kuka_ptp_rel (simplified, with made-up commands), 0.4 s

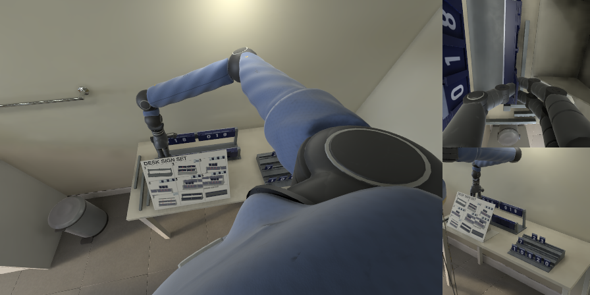R joints 77 36 -101 91 -72 -6 -5, 754 -194 139, -7 5 -100, -86 51 8, 0, tips 0 -11 175, 15 9 177, -15 9 178. Torso joints 885. Base. Head -41 52. Camera 115 -56 953, 46 -40 -79, -65 -76 0

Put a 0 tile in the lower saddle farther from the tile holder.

PTP_REL {A1 -0.28, A2 -0.12, A3 -0.07, A4 -0.22, A5 0.24, A6 -0.17, A7 -0.11}
GRIP(0.6)
